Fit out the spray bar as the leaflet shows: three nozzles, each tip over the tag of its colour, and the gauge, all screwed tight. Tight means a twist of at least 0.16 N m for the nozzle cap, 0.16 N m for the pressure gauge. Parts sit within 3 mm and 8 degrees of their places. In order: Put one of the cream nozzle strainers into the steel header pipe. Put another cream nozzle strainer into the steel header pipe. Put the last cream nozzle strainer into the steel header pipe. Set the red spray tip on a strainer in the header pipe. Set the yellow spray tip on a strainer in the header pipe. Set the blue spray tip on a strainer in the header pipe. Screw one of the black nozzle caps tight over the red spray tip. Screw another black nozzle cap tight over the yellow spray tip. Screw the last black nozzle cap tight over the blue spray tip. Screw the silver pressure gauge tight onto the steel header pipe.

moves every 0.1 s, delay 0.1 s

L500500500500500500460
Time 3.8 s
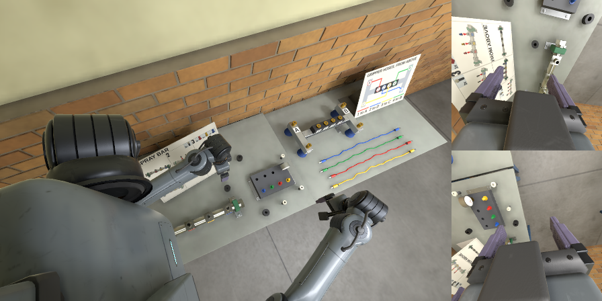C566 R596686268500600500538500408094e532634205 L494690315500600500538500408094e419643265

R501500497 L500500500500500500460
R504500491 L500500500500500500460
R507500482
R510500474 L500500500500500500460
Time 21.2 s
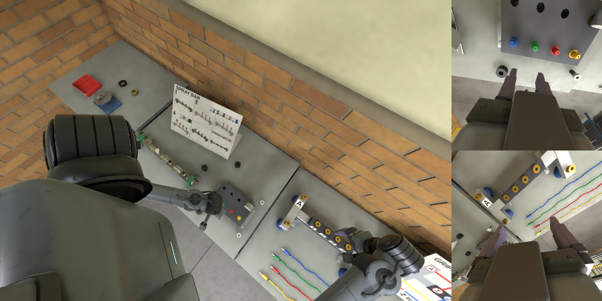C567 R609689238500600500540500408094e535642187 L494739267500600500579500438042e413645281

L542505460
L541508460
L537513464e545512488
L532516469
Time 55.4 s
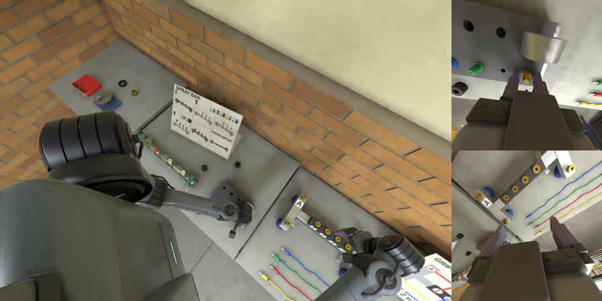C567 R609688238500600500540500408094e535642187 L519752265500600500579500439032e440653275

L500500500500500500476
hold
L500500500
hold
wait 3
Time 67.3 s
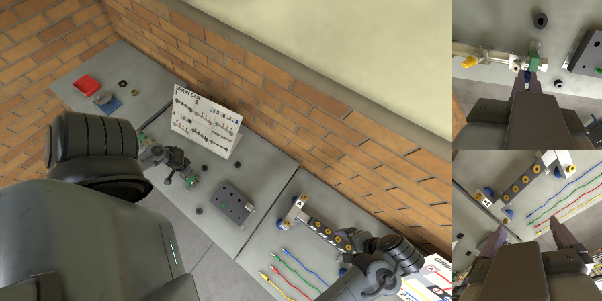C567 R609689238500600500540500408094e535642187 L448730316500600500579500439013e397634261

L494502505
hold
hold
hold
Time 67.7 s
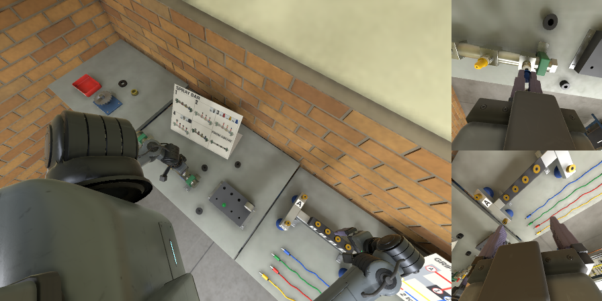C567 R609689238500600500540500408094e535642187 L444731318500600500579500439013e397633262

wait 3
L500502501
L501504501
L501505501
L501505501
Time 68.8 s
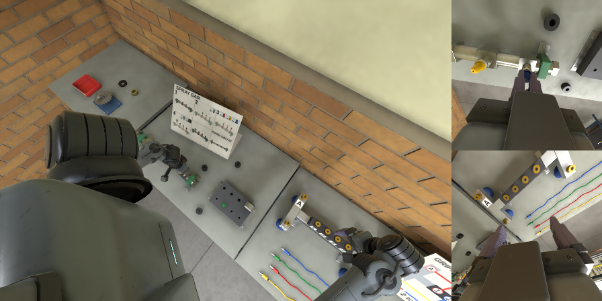C567 R609689238500600500540500408094e535642187 L445735319500600500579500439013e397634263

L500503500
hold
hold
L500501500500500500514
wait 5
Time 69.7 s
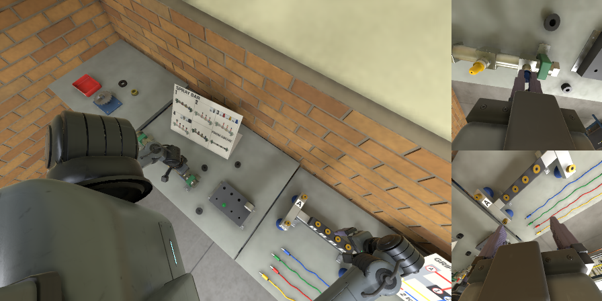C567 R609689238500600500540500408094e535642187 L445735319500600500579500439013e397634264

hold
hold
L500498500
L500490500
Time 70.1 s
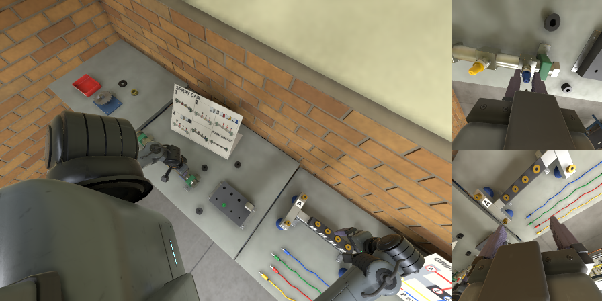C567 R609689238500600500540500408094e535642187 L445736319500600500579500439027e397634264

L503485501500500500527
L514493507
L526507514
L536522520
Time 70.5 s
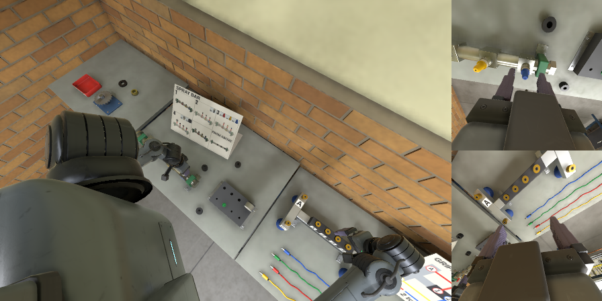C567 R609689238500600500540500408094e535642187 L447732320500600500579500439053e399635264

L539533522
L537537521
L531535518
L520527511
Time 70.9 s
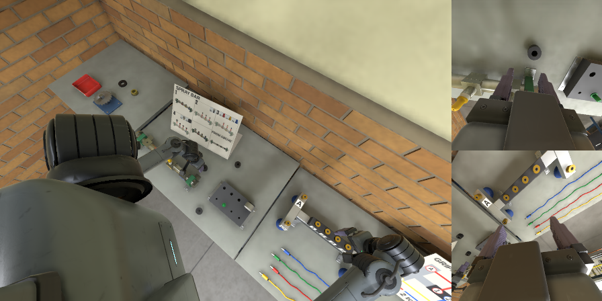C567 R609689238500600500540500408094e535642187 L463745329500600500579500439054e411644277

L511518506
L504509502
hold
hold
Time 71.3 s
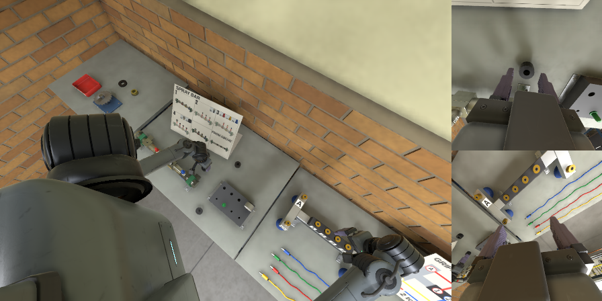C567 R609689238500600500540500408094e535642187 L469754333500600500579500439054e418647284

hold
hold
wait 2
L500504500
L501509499
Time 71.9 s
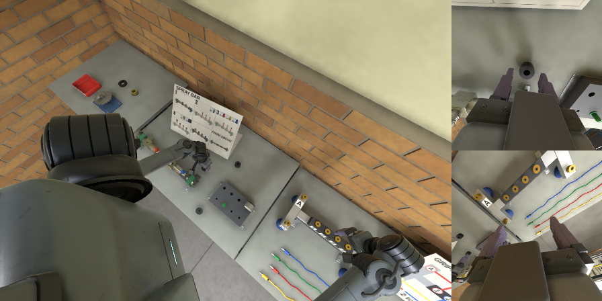C567 R609689238500600500540500408094e535642187 L469754333500600500579500439054e417647284

L501513499
L500515500
L500514500
L500510500
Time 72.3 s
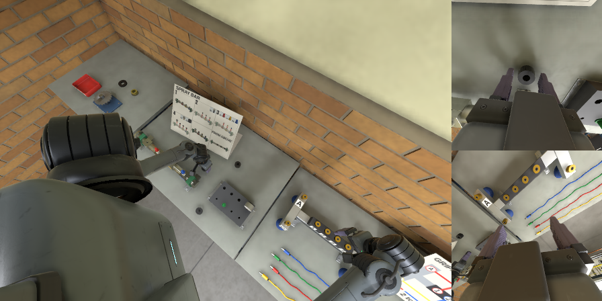C567 R609689238500600500540500408094e535642187 L469760333500600500579500439054e420648286

L500505500
hold
L500500500
L500500500500500500473
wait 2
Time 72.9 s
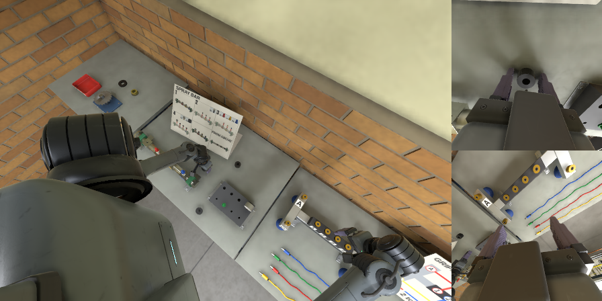C567 R609689238500600500540500408094e535642187 L470762333500600500579500439054e421648287

hold
hold
hold
hold
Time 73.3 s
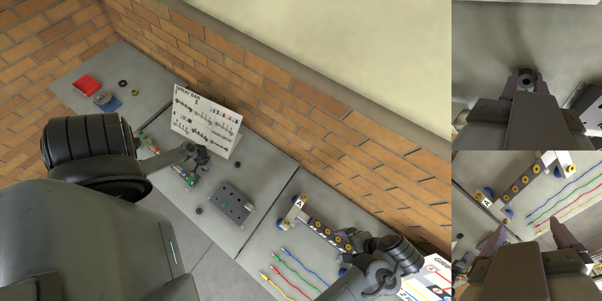C567 R609689238500600500540500408094e535642187 L470762333500600500579500439034e421648287

hold
Le497498505
L500500500500500500490e494496514
Le493494519
Le494493520
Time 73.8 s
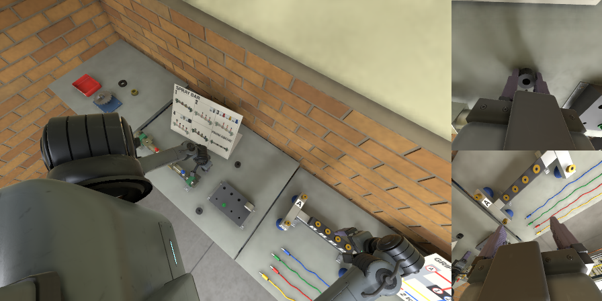C567 R609689238500600500540500408094e535642187 L470762333500600500579500439034e419646292

L499497499500497500500e494494515
L499490500500488500500e493497499
L499480499500476500500
L497469500500462500500
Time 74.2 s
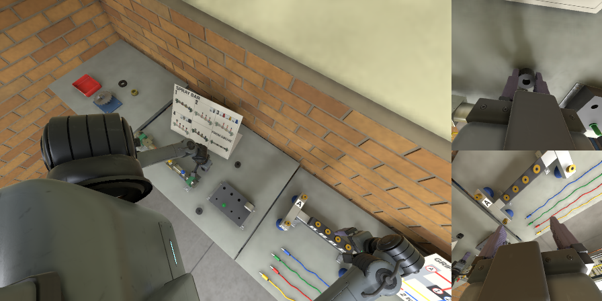C567 R609689238500600500540500408094e535642187 L469759333500600501587500450034e417645295

L490461503500452500500
L481458506500448500500
L472460509500448500500
L463465510500448500500e523506456
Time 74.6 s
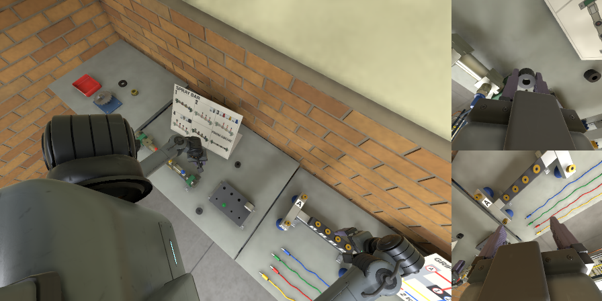C567 R609689238500600500540500408094e535642187 L463741335500600500598499521034e416647275

L457471512500448500500e531506467
L452478514500447501500e538507477
L451485513499447501500e541508489
L449490513499447500500e540507500
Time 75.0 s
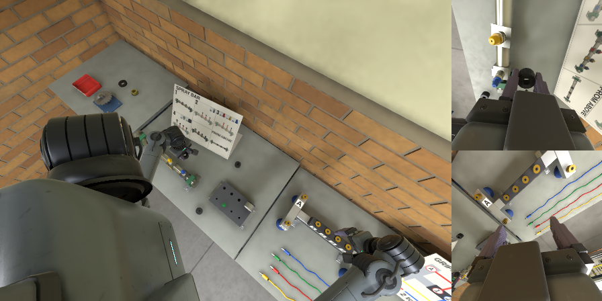C567 R609688238500600500540500408094e535642187 L444729340500600501552499585034e430650259

L448493513500448500500e533506508
L449496513500448501500
L450497513500447501500
L454498513500448501500
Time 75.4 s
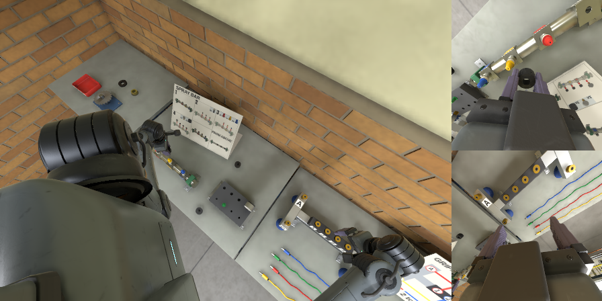C567 R609689238500600500540500408094e535642187 L421727345500600500475500597034e445653263

L462501511500453501500
L474504508500465500500
L485505504500478500500
L493503502500490501500
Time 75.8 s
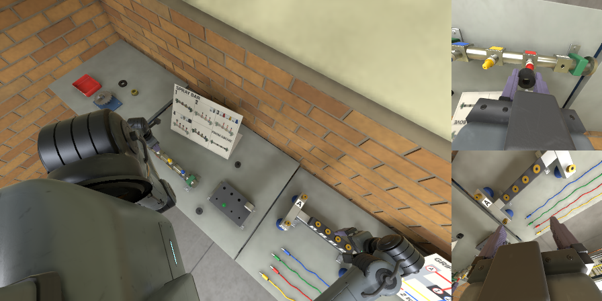C567 R609689238500600500540500408094e535642187 L406727349501600500423500564034e447654272

hold
hold
hold
hold
hold
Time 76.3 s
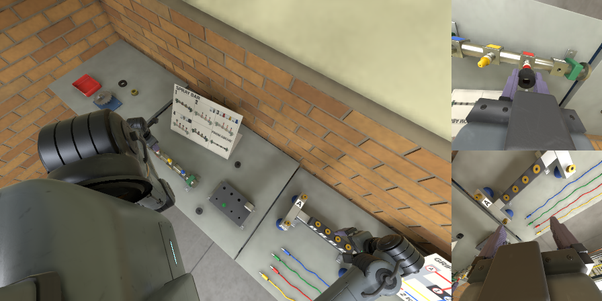C567 R609689238500600500540500408094e535642187 L405728349500600500420500560034e447654272

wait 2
L501501501
hold
L500502501
L500504501
L500506500
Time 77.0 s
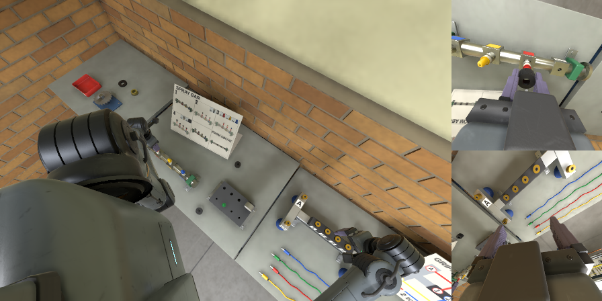C567 R609689238500600500540500408094e535642187 L405729349500600500420500560034e446654272

L500506500
L499505500
L499505500
L500505500
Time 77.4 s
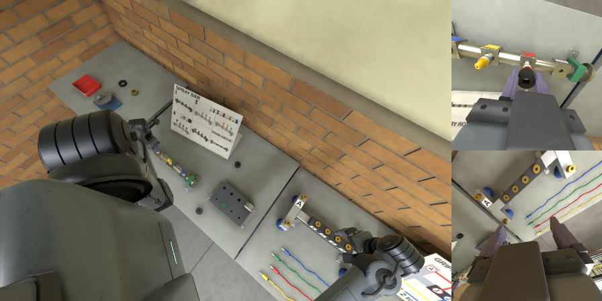C567 R609689238500600500540500408094e535642187 L405731349500600500420500560034e445653272

L501506500
L500506500e495500501
L500505500e495500501
L500505500e497500501
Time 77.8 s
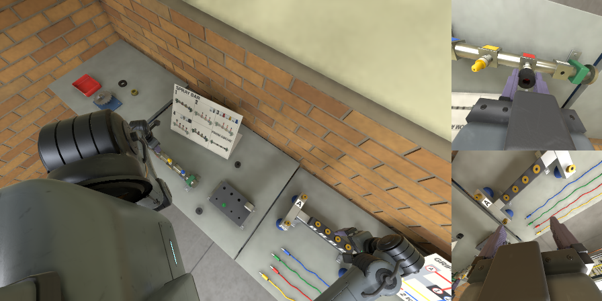C567 R609689238500600500540500408094e535642187 L405734349500600500420500560034e444653272

L500505500e497500501
L500505500
L500506500
L500506500
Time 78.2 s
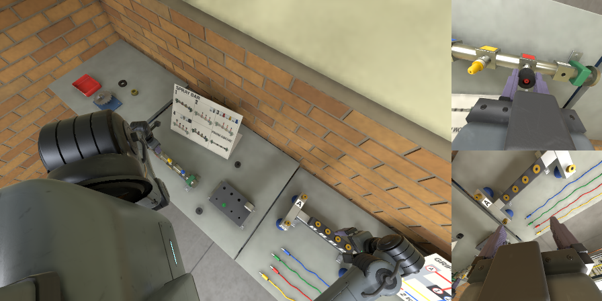C567 R609688238500600500540500408094e535642187 L405736349500600500420500560034e442653273

L500505500
L500505500
L500505500
hold
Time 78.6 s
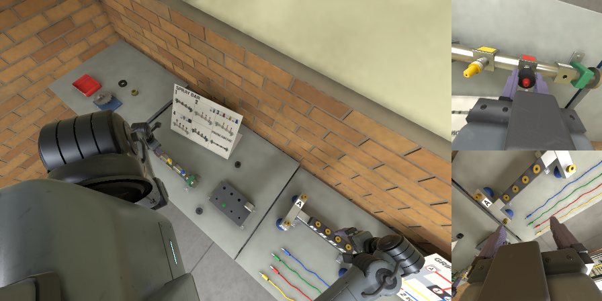C567 R609688238500600500540500408094e535642187 L405738349500600500420500560034e441653273

L500500500
L501500500
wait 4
L501500500500502500500
L501501500500513500500
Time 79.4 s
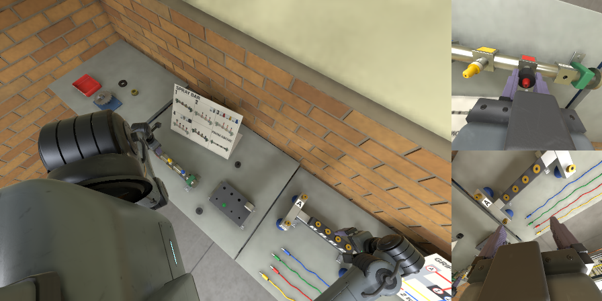C567 R609688238500600500540500408094e535642187 L405739349500600500420500560034e441653273

L501501500500527500500
L501501500500542500500
L501501500500552500500e472495500
L501501500500556500500
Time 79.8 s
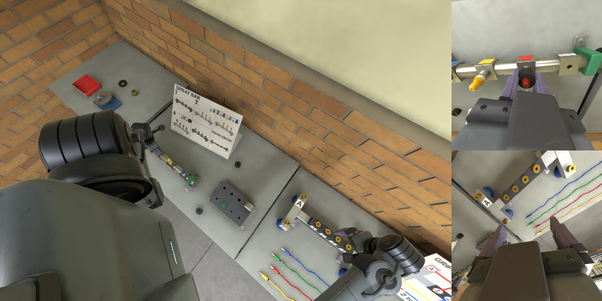C567 R609688238500600500540500408094e535642187 L405739349500600500449500586034e437653273

L501501500500557500500
L501501500500556500500
L501501500500556500500e462487506
L501501500500556500500
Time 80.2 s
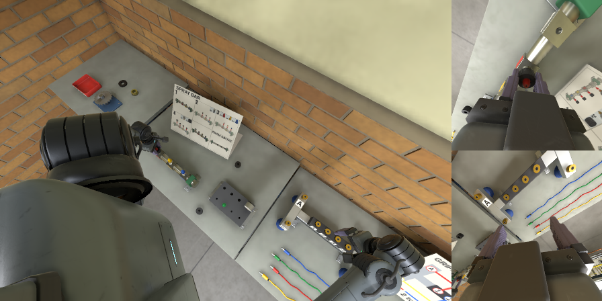C567 R609689238500600500540500408094e535642187 L405739349500600500533500594034e422649273

L501501500500556500500
L501501500500556500500
L501501500500556500500
L501501500500556500500
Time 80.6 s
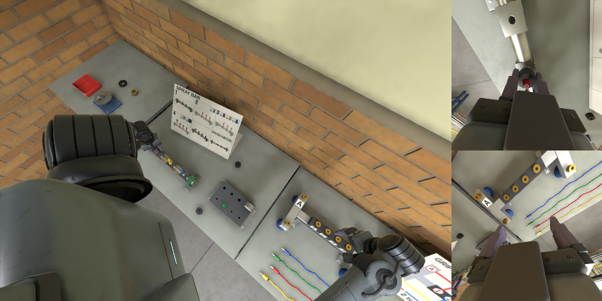C567 R609688238500600500540500408094e535642187 L405739349500600500594500535034e406642277

L501501500500556500500
L501501500500556500500
L501501500500556500500
L501501500500556500500
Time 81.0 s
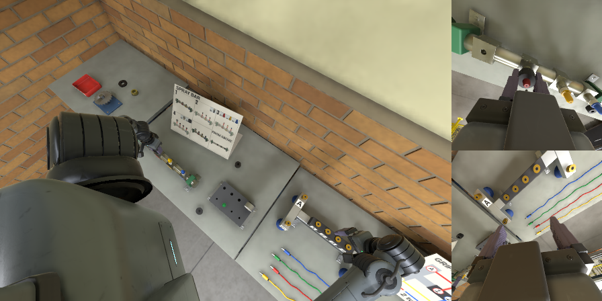C567 R609688238500600500540500408094e535642187 L405739349500600500587500451034e394633284

L501501500500556500500
L501501500500556500500
L501501500500556500500
L501501500500556500500
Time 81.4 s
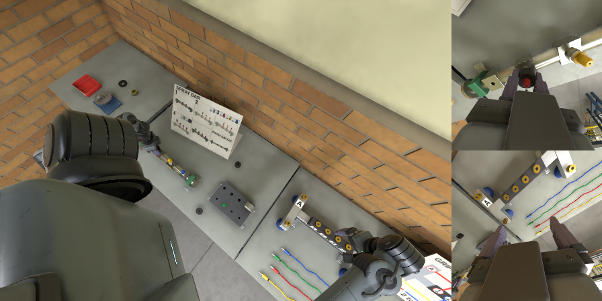C567 R609688238500600500540500408094e535642187 L405739349500600500518500402034e386622294

L501501500500556500500e495481523
L501501500500556500500
L501501500500556500500
L501501500500556500500
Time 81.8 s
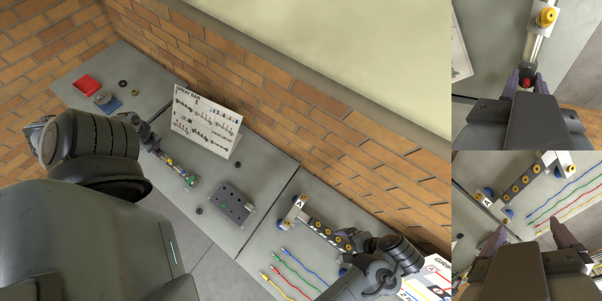C567 R609689238500600500540500408094e535642187 L405739349500600500436500423034e383613304

L501501500500556500500
L501501500500556500500
L501501500500556500500e509485526
L501501500500557500500
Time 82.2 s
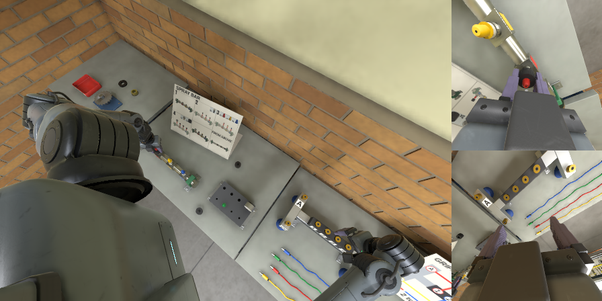C567 R609689238500600500540500408094e535642187 L405739349500600500400500499034e385604318

L501501500500556500500
L501501500500556500500
L501501500500554500500e514492520
L501501500500545500500
